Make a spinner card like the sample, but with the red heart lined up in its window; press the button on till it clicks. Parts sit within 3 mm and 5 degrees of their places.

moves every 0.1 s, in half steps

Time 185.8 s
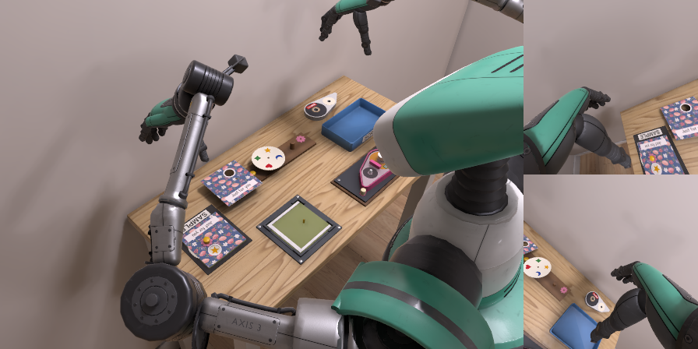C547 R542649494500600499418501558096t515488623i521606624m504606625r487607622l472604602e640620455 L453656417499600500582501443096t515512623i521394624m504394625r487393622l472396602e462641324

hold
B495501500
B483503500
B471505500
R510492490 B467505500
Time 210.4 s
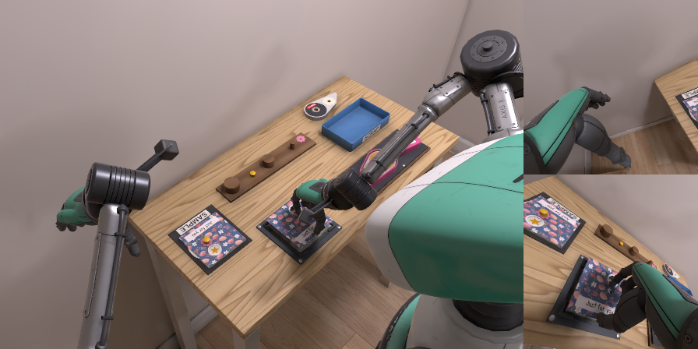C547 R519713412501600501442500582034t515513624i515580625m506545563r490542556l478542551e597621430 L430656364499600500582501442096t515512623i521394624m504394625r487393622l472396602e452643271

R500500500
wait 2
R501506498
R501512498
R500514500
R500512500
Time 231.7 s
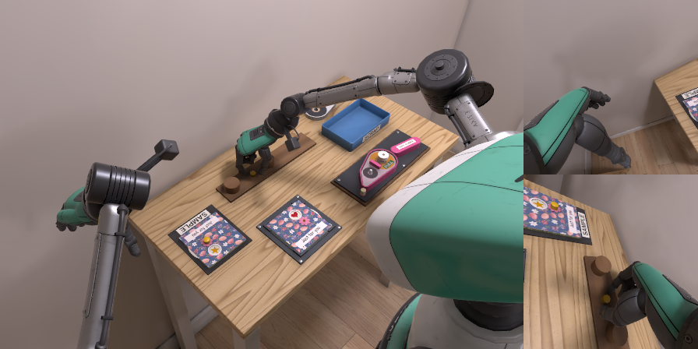C547 R486717455500600500400500492013t515527625i515567626m506543574r490540566l478539560e580631432 L430656364499600500582501442096t515512623i521394624m504394625r487393622l472396602e452642271

Rt500506500i501493500
Rt500505500i501492500
Rt500505500i501493500
Rt500505500i501493500
Rt500502499i500496498
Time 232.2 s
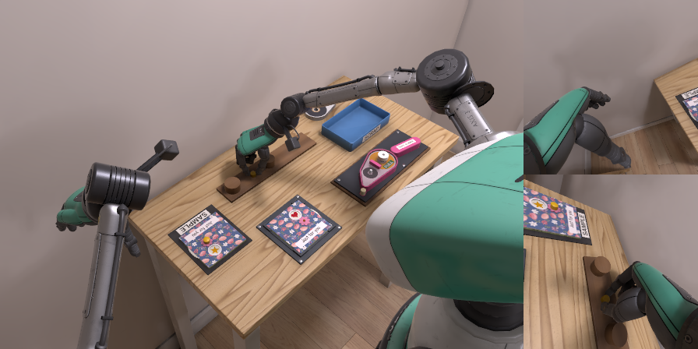C547 R486717455500600500400500492004t515532625i516559627m506543574r490540566l478539560e580631432 L430656363499600500582501442096t515512623i521394624m504394625r487393622l472396602e452642271

Rt500506498i501492497m500500499r500500499l501500498
Rt500508497i501491496m500500497r500500497l501500497
R500496500t500510497
R500490500i501492498m500500497r500500497l501500497
R500486500t501508498m500500497r500500497
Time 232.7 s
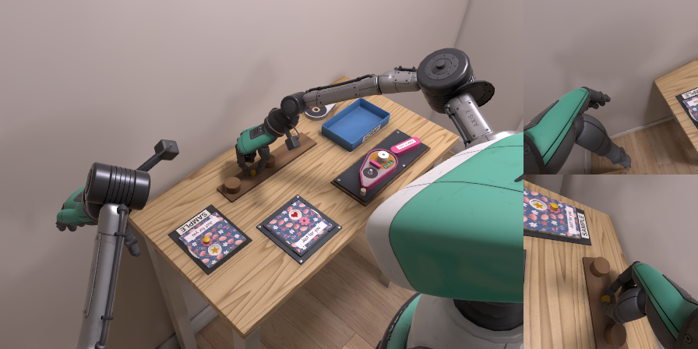C547 R486716455500600500400500492003t515533624i516558626m506544571r490540563l479539556e580631432 L430656364499600500582501442096t515512623i521394624m504394625r487393622l472396602e452643271

R501488498
R500492500m500500497r500500497l500500498
R500496500
Rm500500497r500501498l500501498
hold
R500496500
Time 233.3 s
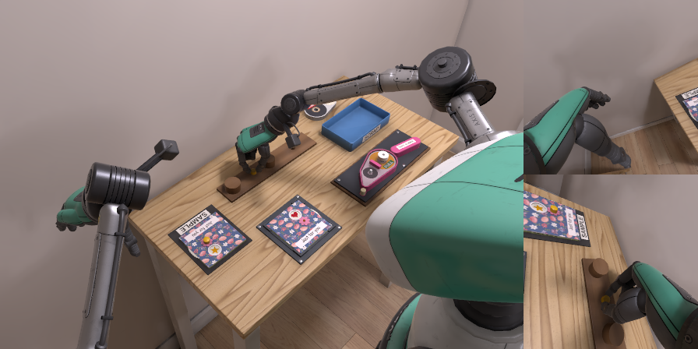C547 R486715455500600500400500492003t515532624i516558626m507544566r490540559l479540553e580630432 L430656364499600500582501442096t515512623i521394624m504394625r487393622l472396602e452643271

R502486497m500501498r499501499l500501499
R506472492
R520464475499498502500
R535462456r500501499
R550470438500496500500e559458492
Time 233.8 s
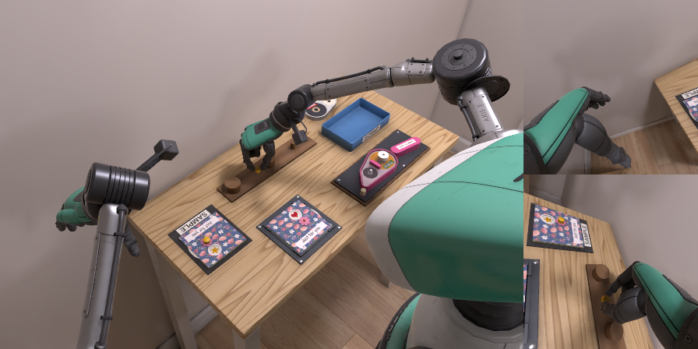C547 R490708450499600500400499491004t515532624i516558626m507545565r490541558l478541553e587625431 L430656364499600500582501442096t515512623i521394624m504394625r487393622l472396602e452643271

R556478429500494500500
R549488436
R536494452498496499500
R528500466
R524502473
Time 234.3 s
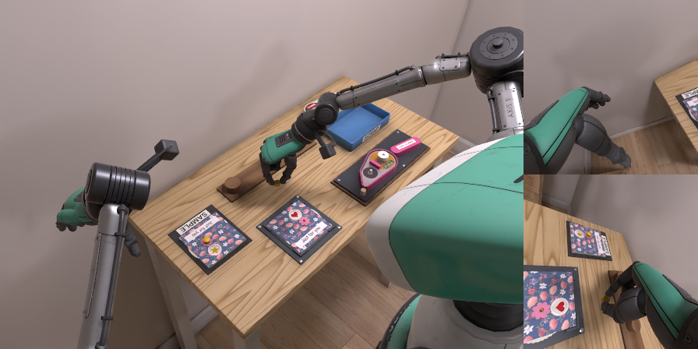C547 R502705435499600500401499487004t515532624i516558626m507545565r490542558l479541552e600619429 L430656363499600500582501442096t515512623i521394624m504394625r487393622l472396602e452643271

R533504459499498497500
R544510443500496500500
R553518434500494500500e535488488
R551524436
R538520451500496500500
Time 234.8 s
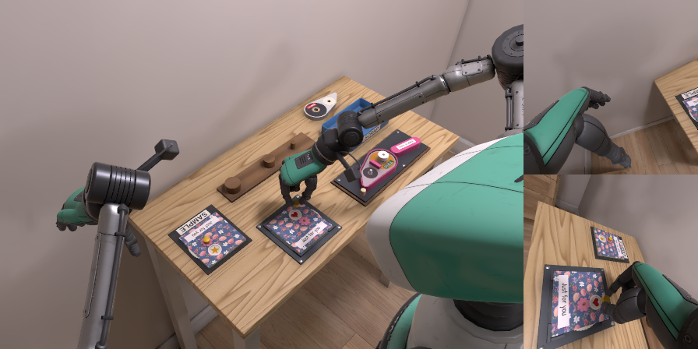C547 R514709421500600500401500485004t515532624i516558626m507545565r490542558l479541552e608615426 L430656364499600500582501442096t515512623i521394624m504394625r487393622l472396602e452643271

R523514467
R510508485
hold
hold
hold
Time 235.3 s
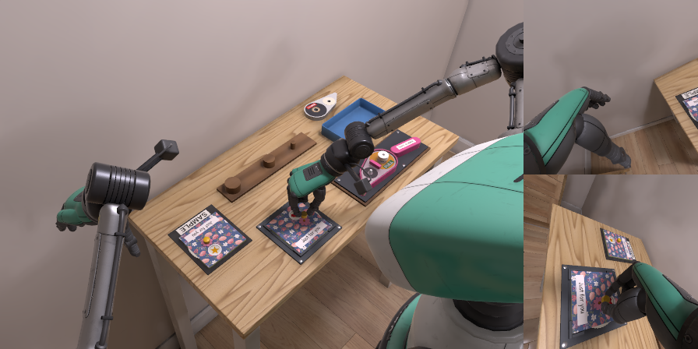C547 R517711417499600500401499483004t515532624i516558626m507545565r490542558l479541552e609614425 L430656364499600500582501442096t515512623i521394624m504394625r487393622l472396602e452643271

R503504499
R503512499
R502516501498500499500
R502514501
R502512501
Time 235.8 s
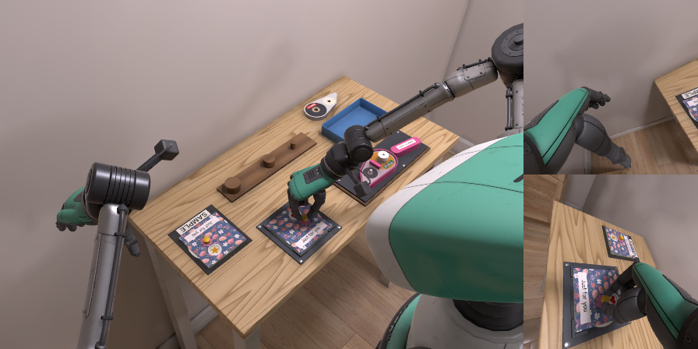C547 R518714417500600499401500483004t515532624i516558626m507545565r490542558l479541552e608615426 L430656364499600500582501442096t515512623i521394624m504394625r487393622l472396602e452643271

R500510500
R500508500
R500506500
R501504498
hold
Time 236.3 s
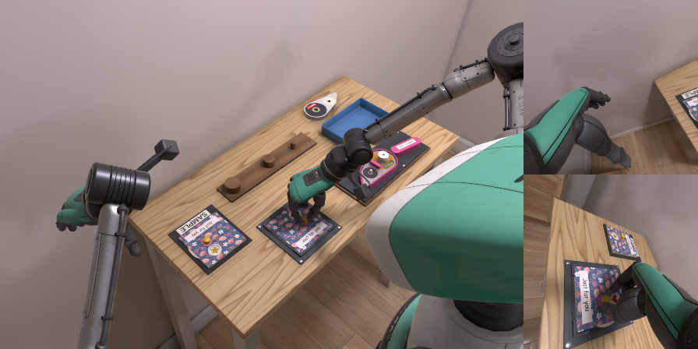C547 R517716417500600499401500483004t515532624i516558626m507545565r490542558l479541552e607615427 L430656363499600500582501442096t515512623i521394624m504394625r487393622l472396602e452643271

hold
Rt501506498i501494498
Rt500502499i500498499
Rt500499500i500501500
Rt500499500i500501500
Rt500498500i500502500
R500500500t500497500i499502500
Rt500495500i499507500m500500502r500500501l500500501
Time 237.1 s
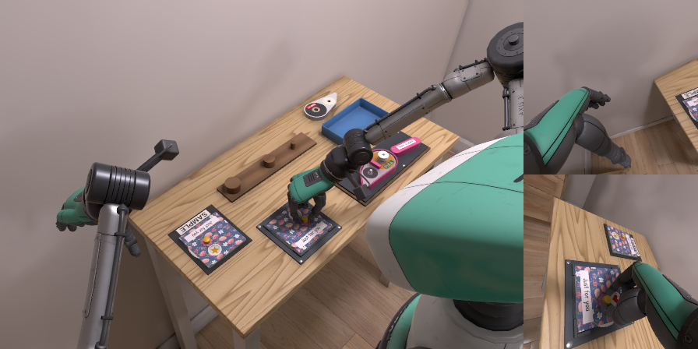C547 R518716417500600499401500483008t515529624i515560626m507545565r490542558l479541552e607615427 L430656364499600500582501442096t515512623i521394624m504394625r487393622l472396602e452643271

Rt500497500m500498504r500498503l500500503
Rt501500500i499504499m500499503r500497504l500499503
Rt500502500i500501499m500498505r500499505l500499503
R500498500r500500504
R500490500t500501500m500499504r500501504l500500502
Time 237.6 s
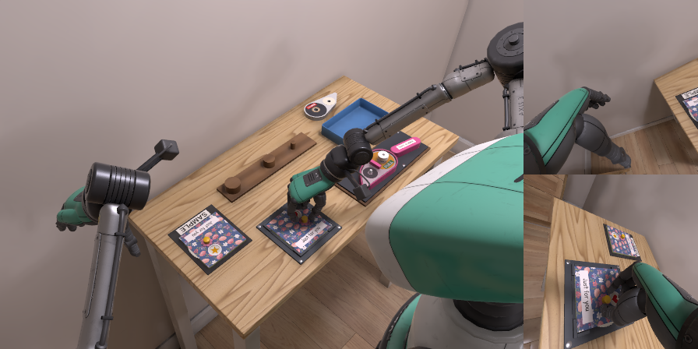C547 R517716417500600499401500483010t515529624i515565625m507542571r490540564l478540556e607615427 L430656364499600500582501442096t515512623i521394624m504394625r487393622l472396602e452643271

R503482499r500500502
R503480499i500499500m500500502r500500502l500500502
R504482501m499501502
R512488504
R518494505l501500501e522502493
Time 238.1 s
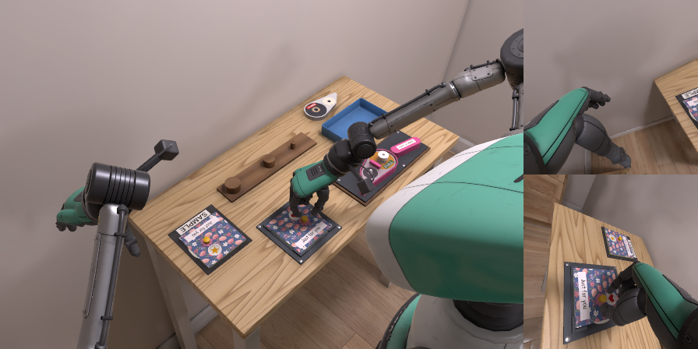C547 R519712417500600499401500483010t515529624i515565625m506543574r490540566l478540558e612616425 L430656364499600500582501442096t515512623i521394624m504394625r487393622l472396602e452643271

R522500508501500498500l501499501e522502493
R520500506e523508494
R513502502e517508497
R504502501e506502499
R502506501e499504502
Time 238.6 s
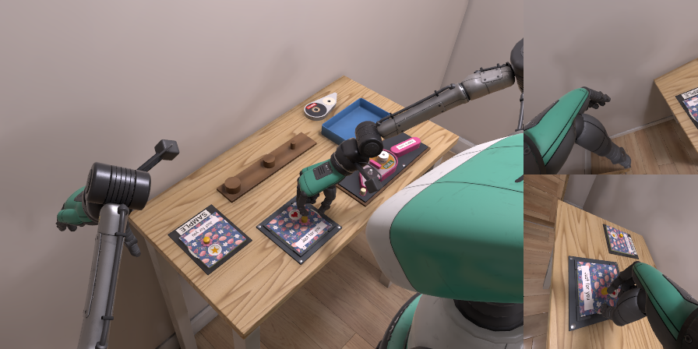C547 R523712418500600500401500483010t515529624i515565625m506543574r490540566l479539559e616617424 L430656363499600500582501442096t515512623i521394624m504394625r487393622l472396602e452643271

R500508500e496502502
R500508500e493500503
R501510498e493502503
R503512499e493502503
R503516499i500501501e492504504
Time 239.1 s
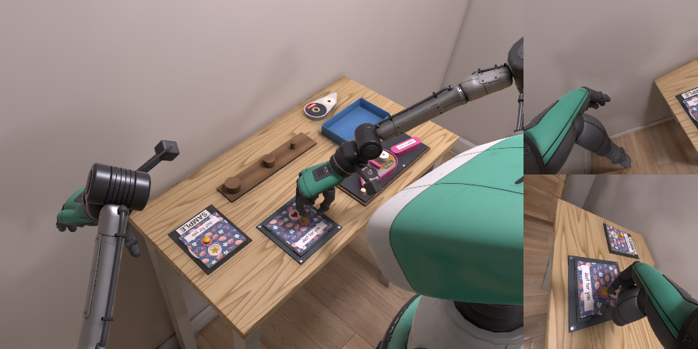C547 R522713418499600500401499483009t515529624i515563624m506543574r490540566l479539559e615618425 L430656363499600500582501442096t515512623i521394624m504394625r487393622l472396602e452643271

R504520501e492504504
R506522502e489504505
R507522500i499504502e491502503
Ri499505502e491500503
Ri499507502
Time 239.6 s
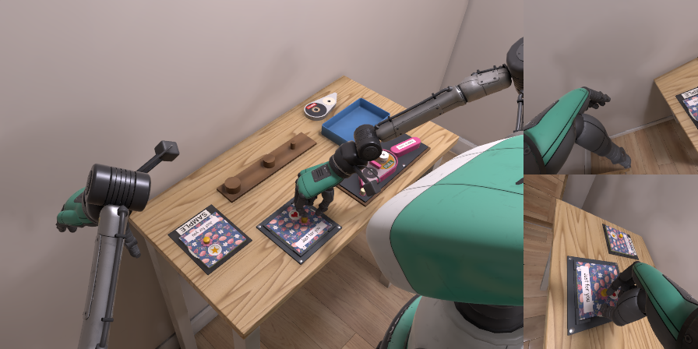C547 R522713418498600500401498483008t515529624i516560624m506543574r490540566l479539559e615618425 L430656363499600500582501442096t515512623i521394624m504394625r487393622l472396602e452643271

Ri499508502
Ri499509502
R509512501
R509504501i498510503
R507494500
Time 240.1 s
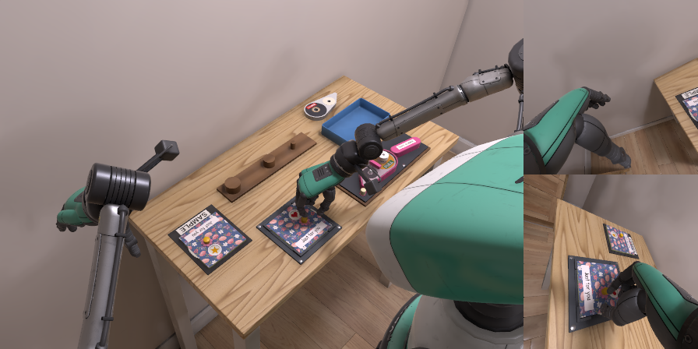C547 R523713419500600500401499483010t515529624i515565626m506543574r490540566l479539559e616618425 L430656363499600500582501442096t515512623i521394624m504394625r487393622l472396602e452643271

R503488499i499508502
R492490497i500502500
R482494495i501496499
R477498494i500495498
R478500492i500496499
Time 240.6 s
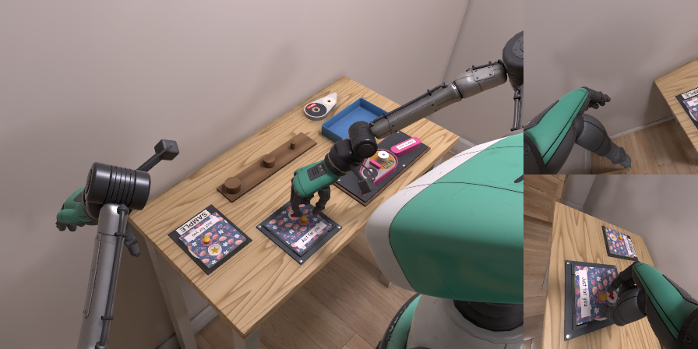C547 R519712417501600500401501483011t515529624i515566626m506543574r490540566l479539559e613617425 L430656363499600500582501442096t515512623i521394624m504394625r487393622l472396602e452643271

R487508494i500498499
R497516498
R500518500
R502518501
R500512500
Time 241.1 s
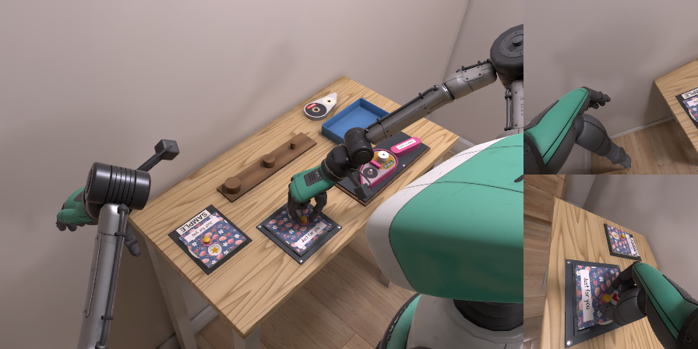C547 R518716417501600500401501483010t515529624i515565625m506543574r490540566l479539559e608616427 L430656364499600500582501442096t515512623i521394624m504394625r487393622l472396602e452643271

hold
hold
Rt500502500i500498500
Rt500505500i500496500
Ri500496500
Rt500505500i500495500
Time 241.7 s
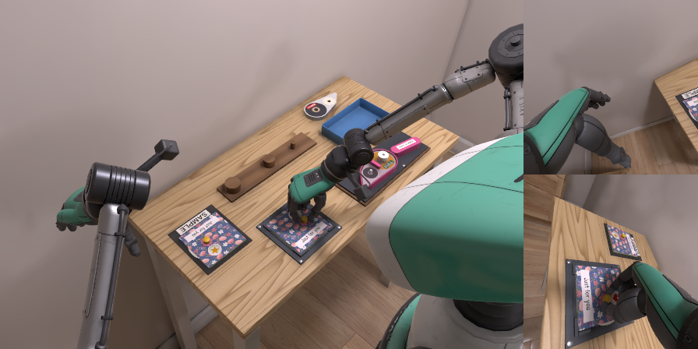C547 R518716417501600500401500483004t515533624i515562625m506543574r490540566l479539559e607616427 L430656364499600500582501442096t515512623i521394624m504394625r487393622l472396602e452643271

Rt500504500i501495500
Rt500501500i500499500
Rt501505498i501495498m500500499r500500498l500500499
Rm501500497r500500497l500500497
Rt501507498i501493498
R500496500m500500497r500500497
R500494500t500507499m500500497r500500497l501501498
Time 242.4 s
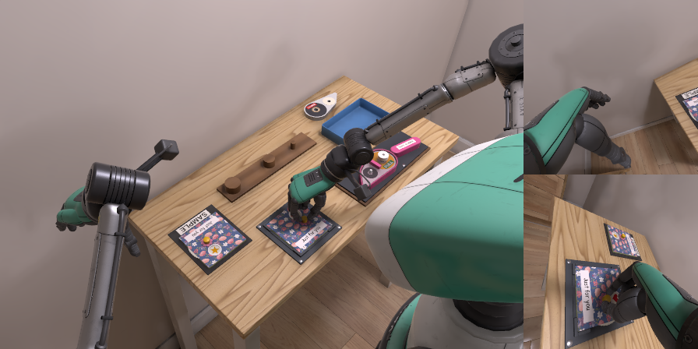C547 R518716417501600500401500483002t515534624i516560625m506543571r490540563l479539557e608616427 L430656364499600500582501442096t515512623i521394624m504394625r487393622l472396602e452643271

Rm500500497l501501498
Rm500500497r500501498
R500498500m500500497l500501498
hold
Rr500501499
R500500500
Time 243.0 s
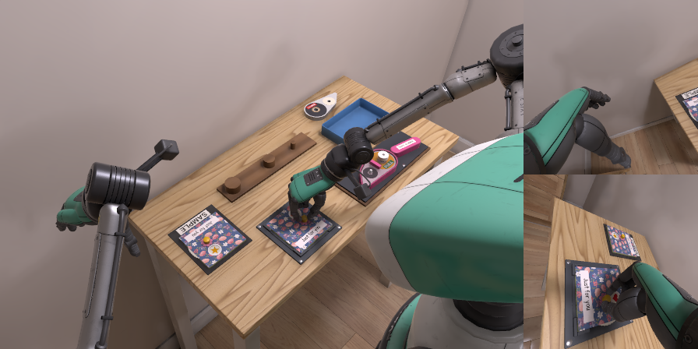C547 R518715417501600500401501483002t515534625i516560626m507544566r490541560l479541554e608616427 L430656364499600500582501442096t515512623i521394624m504394625r487393622l472396602e452643271

R500502500t501505499i501495499
Rt500502500i500498500e497498501
Rt500499500i500501500r500499501
R501500498t500499500
Rt500498499i500502499
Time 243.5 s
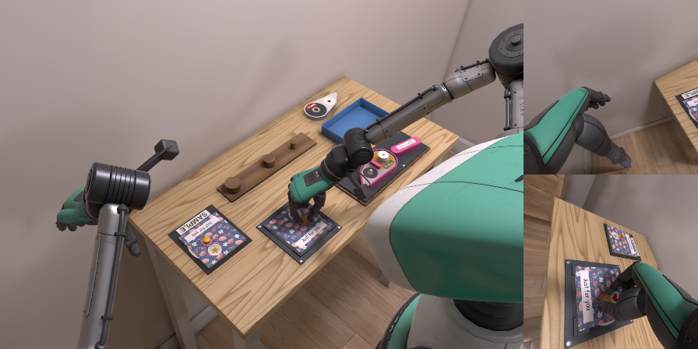C547 R518716417501600500401500483004t515533625i516561626m507544566r490541560l479541553e607616427 L430656364499600500582501442096t515512623i521394624m504394625r487393622l472396602e452642271

Rt500497500i500502500
Rt500494500i499505500m500500501r500500501l500500501
Rt500495500i499504500m500500504r500500502l500498503
Rt500497500i499502500m500500505
Rm500500505r500500502l500498503
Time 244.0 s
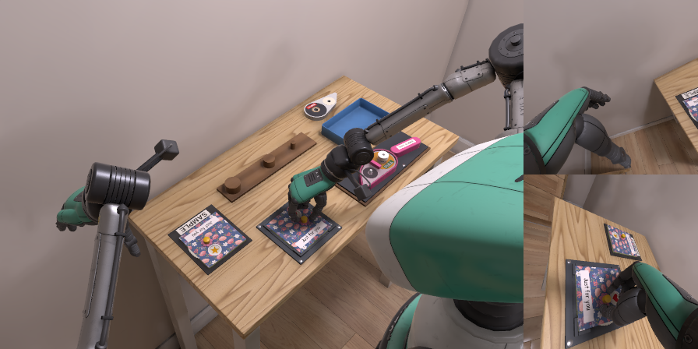C547 R518716417501600500401501483012t515528625i515566626m507543570r491540562l479539556e607616427 L430656364499600500582501442096t515512623i521394624m504394625r487393622l472396602e452643271

R500498500m500499503r500500502l501499502
R500486500m500500502
R501470503m499500502r500500502l500500502
R505456511r500500502
R509446523e548514487
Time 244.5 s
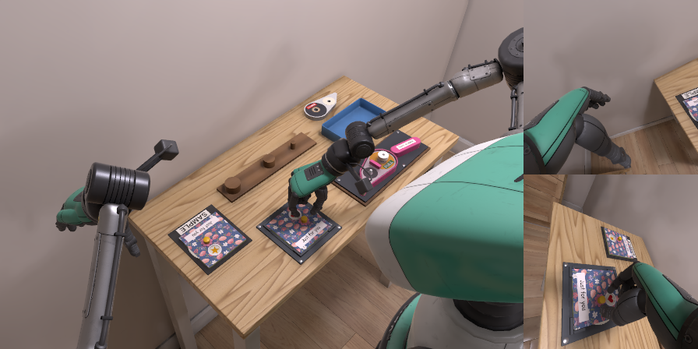C547 R518710418500600500401500483012t515527625i515566626m506543573r491540565l479538559e613617425 L430656364499600500582501442096t515512623i521394624m504394625r487393622l472396602e452642271

R518444549l500501501e556526485
R525448573e556536485
R529448585e542532488
R531448589e527516489
R530450584e515506493
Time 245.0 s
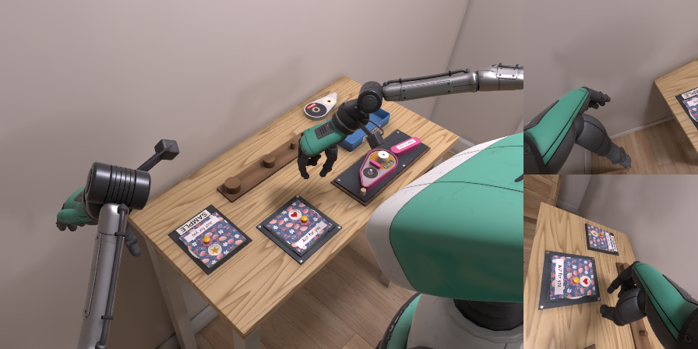C547 R524695437500600500401500483012t515527625i515566626m506543574r491540566l478539560e625624422 L430656364499600500582501442096t515512623i521394624m504394625r487393622l472396602e452643271

R526458571e511504495
R519468554e503506499
R512482535e499506502
R505490518
hold
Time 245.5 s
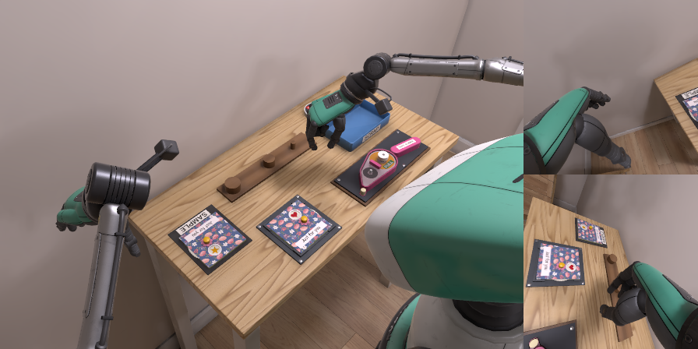C547 R528688449500600500401500483012t515527625i515566626m506543574r491540566l478539560e626625421 L430656364499600500582501442096t515512623i521394624m504394625r487393622l472396602e452643271

R501500498500500500500
R501500498
hold
hold
hold
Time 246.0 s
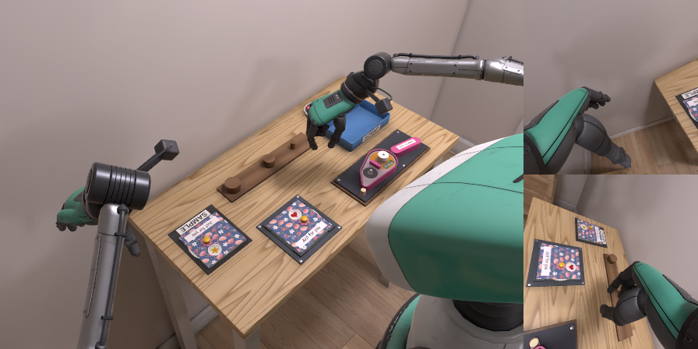C547 R529688449500600500401500483012t515527625i515566626m506543574r491540566l478539560e626625421 L430656364499600500582501442096t515512623i521394624m504394625r487393622l472396602e452643271

hold
hold
hold
hold
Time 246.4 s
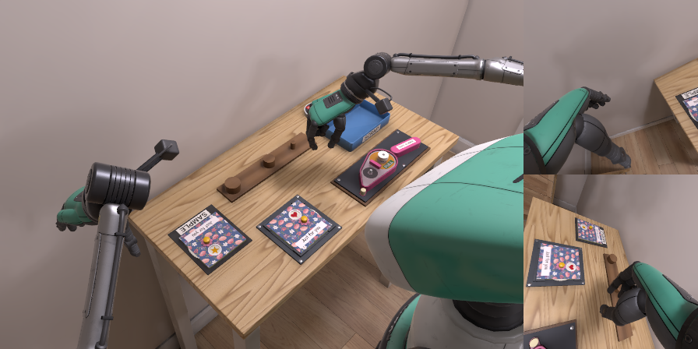C547 R529688449500600500401500483012t515527625i515566626m506543574r491540566l478539560e626625421 L430656364499600500582501442096t515512623i521394624m504394625r487393622l472396602e452643271

hold
hold
hold
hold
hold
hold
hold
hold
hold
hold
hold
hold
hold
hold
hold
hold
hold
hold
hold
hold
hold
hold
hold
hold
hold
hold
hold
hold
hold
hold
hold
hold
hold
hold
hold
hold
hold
Ri501500500
hold
Ri500500499
hold
Ri499500500
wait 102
done
